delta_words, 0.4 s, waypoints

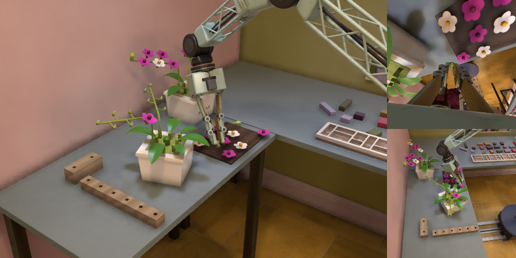R 91 829 1430, 21 88 -44, 93 -4 36, 16. Camera 921, 0 49 87, 100 -1 0

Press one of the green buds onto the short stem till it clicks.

R left 16 up 106 away 62 tipaway 24 cw 10 tipleft 7 close 16
